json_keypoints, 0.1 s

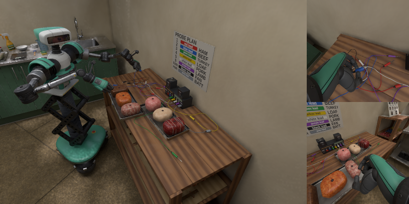R 538 -212 243, 19 56 -81, 94 -35 -3, 11, tips 17 28 106, 17 66 108, 6 44 74, -10 40 66, -21 39 60. L 636 265 155, 41 -28 -87, -14 -96 25, 1, tips 17 -35 106, 19 -57 107, 7 -46 62, -10 -44 55, -22 -42 50. Base. Camera 1039 -1255 905, -14 81 -57, 98 17 0
{"right": {"points": [515.5, -278.9, 339.8, 523.1, -206.0, 243.4, 552.5, -217.0, 242.5], "thumb": [17.2, 28.3, 106.4], "index": [17.4, 65.7, 107.7], "middle": [6.4, 43.8, 74.1], "ring": [-10.2, 39.8, 66.2], "little": [-21.2, 38.7, 59.8]}, "left": {"points": [587.4, 298.8, 258.7, 634.8, 254.6, 157.2, 637.7, 274.7, 151.9], "thumb": [17.4, -35.4, 105.5], "index": [18.5, -57.0, 107.1], "middle": [6.7, -45.7, 62.0], "ring": [-9.8, -43.7, 54.6], "little": [-21.8, -42.0, 49.9]}, "base": [0.0, 0.0, 0.000]}

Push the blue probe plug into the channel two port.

{"right": {"points": [517.5, -282.6, 337.9, 524.7, -209.4, 241.8, 554.3, -220.5, 240.8], "thumb": [16.9, 28.4, 106.7], "index": [17.9, 66.1, 107.9], "middle": [6.4, 43.9, 74.3], "ring": [-10.3, 39.7, 66.1], "little": [-21.3, 39.2, 59.5]}, "left": {"points": [589.2, 295.4, 258.5, 636.5, 252.0, 156.6, 639.3, 271.1, 151.7], "thumb": [18.6, -45.2, 100.5], "index": [20.5, -47.1, 101.1], "middle": [6.8, -45.7, 62.2], "ring": [-9.8, -43.7, 55.6], "little": [-21.9, -42.2, 50.9]}, "base": [11.9, -17.4, 0.004]}
